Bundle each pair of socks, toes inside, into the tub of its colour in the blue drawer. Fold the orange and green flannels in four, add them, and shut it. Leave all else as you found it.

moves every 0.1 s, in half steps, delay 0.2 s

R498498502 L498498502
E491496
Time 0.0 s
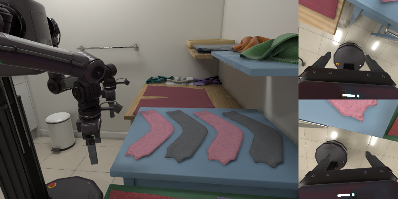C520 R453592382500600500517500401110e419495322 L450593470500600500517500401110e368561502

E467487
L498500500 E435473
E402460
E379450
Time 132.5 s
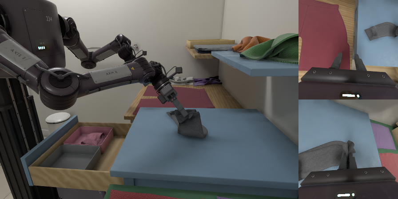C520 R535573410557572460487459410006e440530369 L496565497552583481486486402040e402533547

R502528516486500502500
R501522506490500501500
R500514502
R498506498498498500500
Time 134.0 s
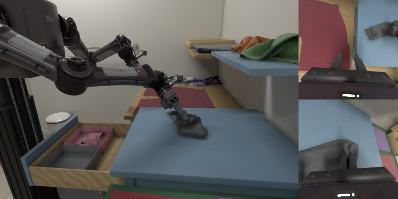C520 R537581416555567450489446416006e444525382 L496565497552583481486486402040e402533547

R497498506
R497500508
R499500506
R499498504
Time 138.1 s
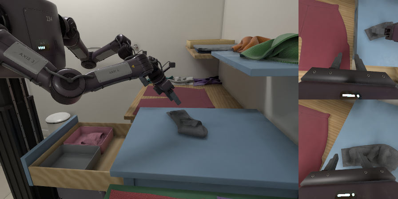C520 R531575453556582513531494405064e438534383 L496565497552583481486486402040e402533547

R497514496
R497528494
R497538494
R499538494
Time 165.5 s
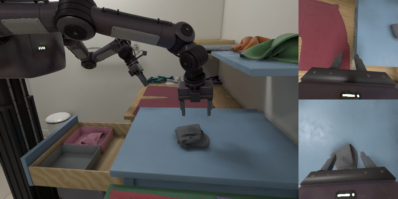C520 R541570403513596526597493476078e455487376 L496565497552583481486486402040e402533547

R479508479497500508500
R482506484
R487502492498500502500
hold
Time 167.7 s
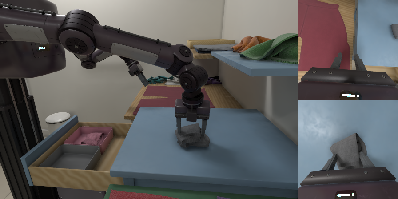C520 R537585397505597523597500476072e454497379 L496565497552583481486486402040e402533547

R492510499
R494506497
hold
hold
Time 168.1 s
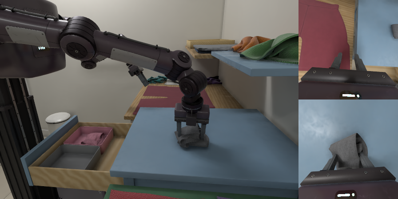C520 R536589397505597523597501476070e454500381 L496565497552583481486486402040e402533547

hold
R496504499500500498495
hold
R494504497500500500495
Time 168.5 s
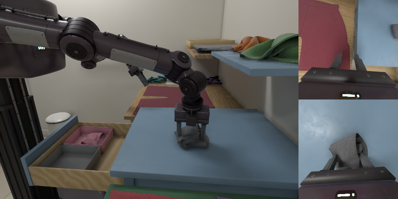C520 R536589397505597523597501476065e454500381 L496565497552583481486486402040e402533547

hold
R494504499500500498495
hold
R494504497500500500495
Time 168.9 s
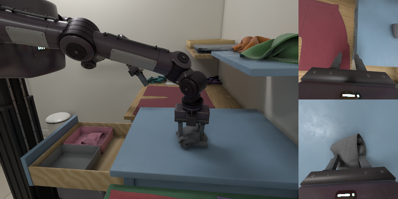C520 R536589397505597523597501476056e454501381 L496565497552583481486486402040e402533547

hold
R495504497500500498495
hold
R495504497500500500495
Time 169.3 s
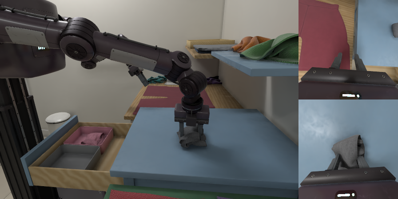C520 R536589397505597524597501476046e454500381 L496565497552583481486486402040e402533547

hold
R494504499500500498495
hold
R494504497500500500495
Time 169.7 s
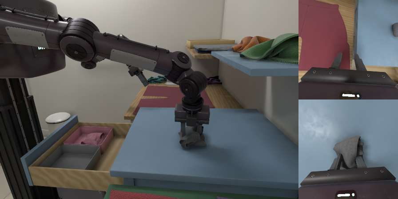C520 R537589397505597524597500476038e454501381 L496565497552583481486486402040e402533547

hold
R494504497498500500495
hold
R494504499500500500495
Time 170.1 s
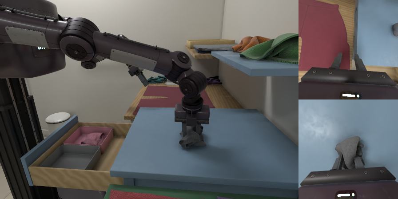C520 R537589397506597524597500476029e454500381 L496565497552583481486486402040e402533547

hold
R494504497500500500495
hold
R494504499500500498495
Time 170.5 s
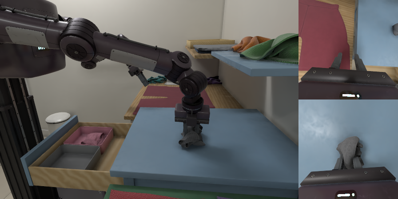C520 R537589397505597524597501476022e454501381 L496565497552583481486486402040e402533547

hold
R492504497500500500495
hold
hold
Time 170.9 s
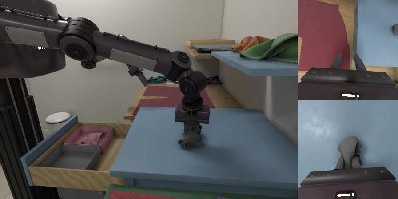C520 R537589397506597524597500476019e454500381 L496565497552583481486486402040e402533547

hold
R494504497500502500495
hold
R492504497500500500505
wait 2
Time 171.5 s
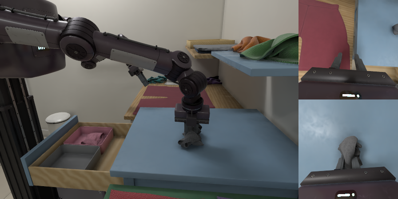C520 R537589397506597524597500476018e454500381 L496565497552583481486486402040e402533547

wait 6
R494498497
R494490497
R492478497
R490466497498500500505
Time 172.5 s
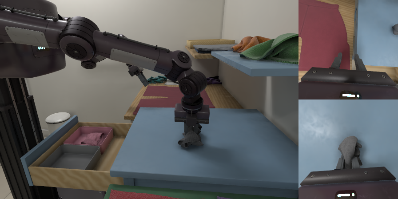C520 R537588397506597524597500476018e454500380 L496565497552583481486486402040e402533547

R488460500
R484462498
R467464498
R449464499
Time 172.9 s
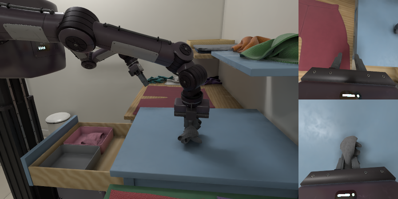C520 R536583397506597523597500476017e455494377 L497565497552583481486486402040e402533547

R432468501502500502500
R416476503
R410486506500500500500
R410494508496498501500
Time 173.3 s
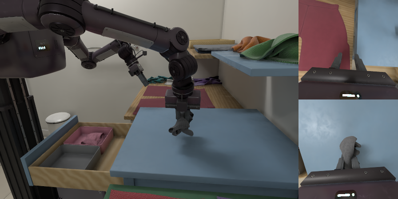C520 R527575397506597523597500476017e453484359 L497565497552583481486486402040e402533547

R408500509496496503500
R404502509
R402504507496498503500
R400502508496498503500
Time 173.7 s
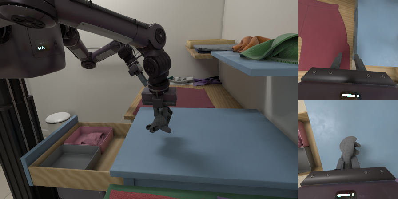C520 R508574399506598521597499477017e446481342 L496565497552583481486486402040e402533547

R398502508496498503500e477496467
R396504508496498503500e480494474
R398504508496496503500
R400504508
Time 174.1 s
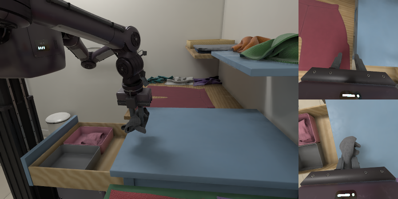C520 R486574401505598519598499478017e440481332 L496565497552583481486486402040e402533547

R400504508496498503500
R402506507
R408506507496498501500e495506495
R410508506496496501500e500506500
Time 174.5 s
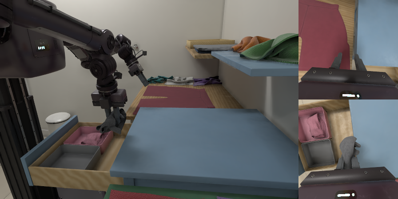C520 R464575403504599516598500480017e436481327 L496565497552583481486486402040e402533547

R410516506e502510502
R410526506
R410536506498498502500
R414542506
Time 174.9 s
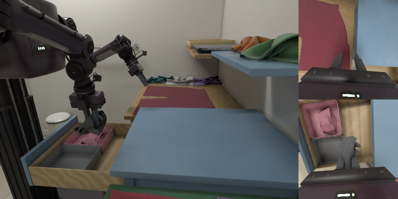C520 R444578405503599514598499482017e435483326 L496565497552583481486486402040e402533547

R424544504
R434546505e511540521
R448546503498500500500e511540521
R462544501e504538516
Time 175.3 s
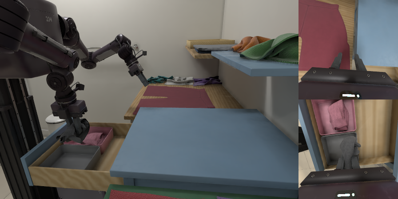C520 R426587406502599513598500482017e438492329 L496565497552583481486486402040e402533547

R472544502
R478542501
R488530500
R494518499
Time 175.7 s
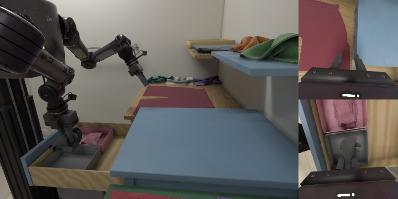C520 R417597407502599512598500482017e439501333 L496565497552583481486486402040e402533547

R498508500
hold
hold
R498500498
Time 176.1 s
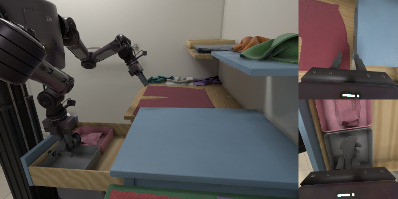C520 R415602407502599512598500482017e438505333 L496565497552583481486486402040e402533547

hold
R500508498
R499520496
R499534496
R499546496e483528492
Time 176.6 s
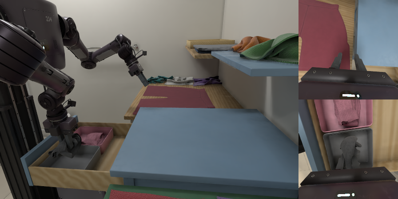C520 R416604407502599512598500482017e438505333 L496565497552583481486486402040e402533547

R501548496e474536487
R499544496e479530491
R500538498e488522498
R500532500e485522496
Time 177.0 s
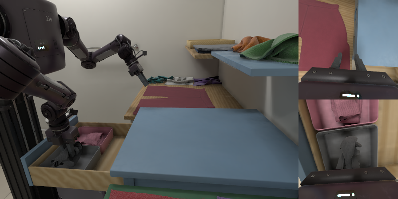C520 R416614407502599512598500482017e435511332 L496565497552583481486486402040e402533547

R500530500e481524495
R498526498e483520496
R496522499e490516501
R498516498
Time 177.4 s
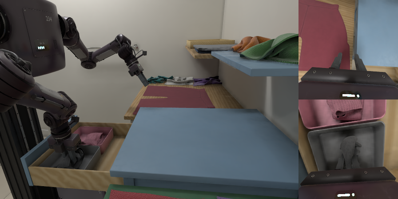C520 R416621407502599512598500482017e431517331 L497565497552583481486486402040e402533547

R498510498
R498508498
hold
hold
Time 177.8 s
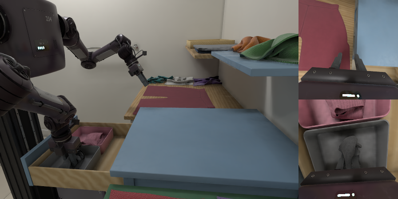C520 R416623407502599512598500482017e430518331 L496565497552583481486486402040e402533547

hold
R498506498500498500540
R497506496500500500540
R497506496498500500540
R498506498498500500540
R498502500500500500536
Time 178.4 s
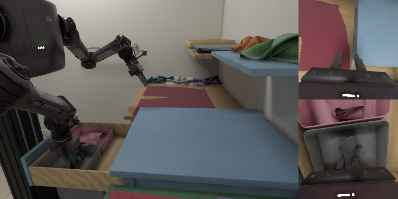C520 R416623407502599513598500483017e429518331 L496565497552583481486486402040e402533547

hold
hold
hold
hold
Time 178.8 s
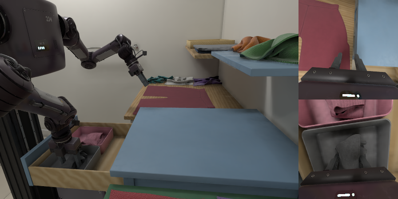C520 R416624407502599512598500483066e430519331 L496565497552583481486486402040e402533547

hold
hold
hold
R500502500
R502502500
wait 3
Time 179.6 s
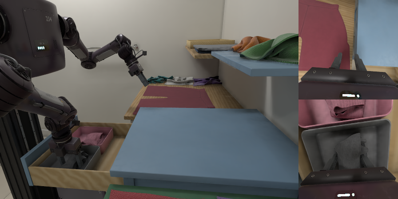C520 R416624407502599512598500483070e430519331 L496565497552583481486486402040e402533547

R500496498
R500492498
R498482500
R498472500
R500466498
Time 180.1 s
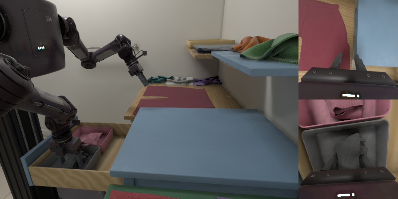C520 R417624407502599512598500483070e430519331 L496565497552583481486486402040e402533547

R500462498
R498456498
R502452500e512476498
R506446499
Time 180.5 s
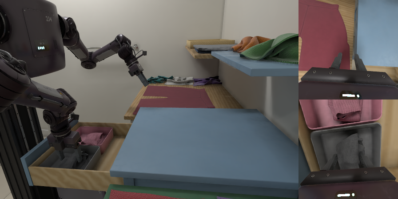C520 R417617406502599512598500483070e430516329 L496565497552583481486486402040e402533547

R514440498
R518438496
R518440496
R514452496
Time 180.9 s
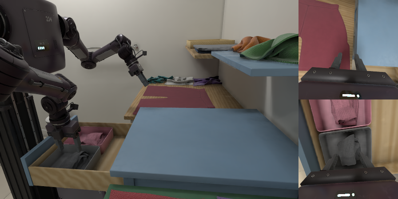C520 R418604406502599512598500483070e432510328 L496565497552583481486486402040e402533547

R508470497
R504486497
hold
hold
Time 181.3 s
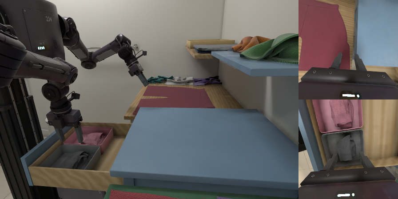C520 R422594406502599512598500483070e433504327 L496565497552583481486486402040e402533547

hold
R495508507500500500536
R494518515e515510520
R495534523
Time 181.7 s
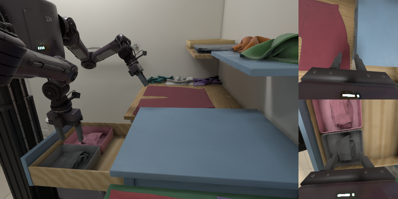C520 R422594406502599512598500483070e433504327 L496565497552583481486486402040e402533547

R494546529
R492550527
R493548523
R494548515
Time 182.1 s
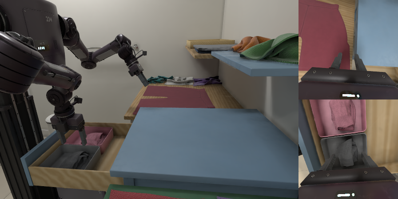C520 R421602412502599512598500483090e437509333 L496565497552583481486486402040e402533547

R495546509
R497540505
R498536500e497512506
R498534500e499508506
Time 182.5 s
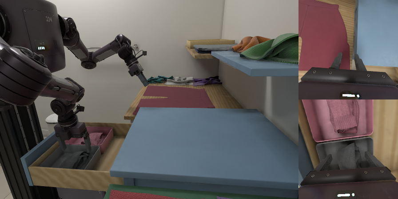C520 R420613415502599512598500483106e436516338 L496565497552583481486486402040e402533547

R500530500
R498526498
R498522498
R498514498
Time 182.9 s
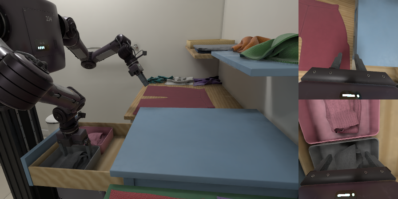C520 R420620415502599512598500483106e436519339 L497565497552583481486486402040e402533547

R498508498
hold
hold
hold
